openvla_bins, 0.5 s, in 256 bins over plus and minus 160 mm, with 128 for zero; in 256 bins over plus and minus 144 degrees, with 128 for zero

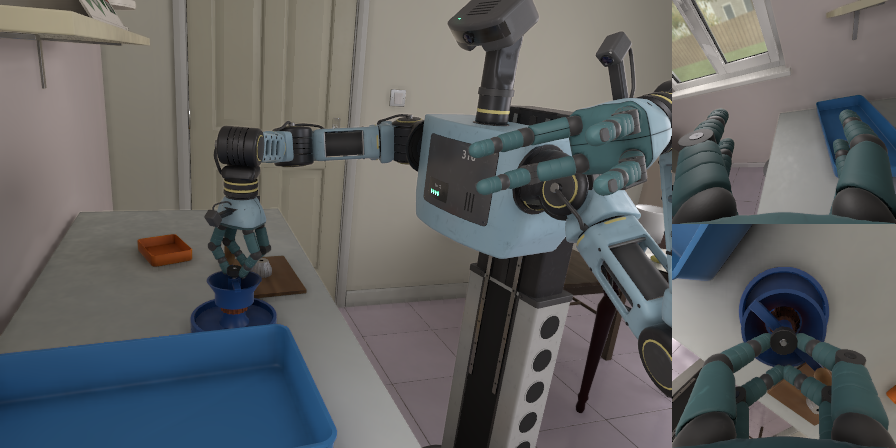R -176 77 910, -7 95 31, -91 -18 36, 19, tips 19 -17 130, 19 17 131, -19 4 125, -19 -5 126. L 172 -52 422, -89 29 -36, -39 -6 92, 112, tips 19 66 131, 19 -66 131, -19 -66 131, -19 66 131. Base. Camera 495, 7 -95 -31

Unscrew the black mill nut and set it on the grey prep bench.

113 128 123 131 76 111 9 128 125 131 128 132 133 128 133 132 128 124 132 128 128 128 128 128 128 255 128 128 128 128 128 128 128 128 128 128 128 128 128 128 128
